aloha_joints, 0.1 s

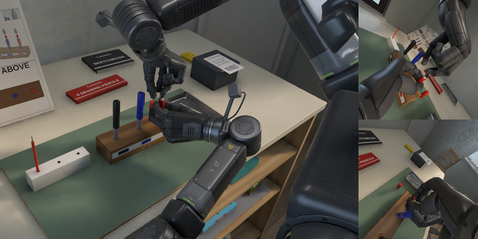R joints 140 13 -127 93 115 -101 155, 484 -149 945, 1 0 -100, -7 -100 0, 12, tips 15 33 124, 23 60 126, 6 60 125, -10 40 66, -21 39 59. L joints 54 -14 -80 97 -42 -108 152, 478 -166 893, 85 -49 -21, -50 -87 0, 9, tips 14 -35 124, 23 -58 125, 6 -59 125, -11 -43 56, -22 -42 51. Torso joints 174. Base. Camera 136 432 1376, 35 -72 -60, -85 -51 12
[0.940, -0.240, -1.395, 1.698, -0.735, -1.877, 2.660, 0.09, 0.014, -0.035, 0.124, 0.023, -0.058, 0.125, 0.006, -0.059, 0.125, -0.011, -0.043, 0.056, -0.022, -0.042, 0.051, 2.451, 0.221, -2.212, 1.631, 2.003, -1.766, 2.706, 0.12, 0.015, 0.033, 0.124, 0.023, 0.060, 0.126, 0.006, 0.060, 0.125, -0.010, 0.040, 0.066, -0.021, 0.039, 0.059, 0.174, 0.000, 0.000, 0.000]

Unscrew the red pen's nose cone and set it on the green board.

[0.940, -0.240, -1.395, 1.697, -0.735, -1.877, 2.661, 0.00, 0.016, -0.054, 0.118, 0.022, -0.048, 0.122, 0.006, -0.053, 0.123, -0.010, -0.043, 0.056, -0.021, -0.041, 0.052, 2.450, 0.221, -2.212, 1.631, 2.003, -1.765, 2.706, 0.12, 0.015, 0.033, 0.124, 0.023, 0.060, 0.125, 0.005, 0.060, 0.125, -0.010, 0.040, 0.066, -0.021, 0.039, 0.059, 0.174, 0.000, 0.000, -0.001]
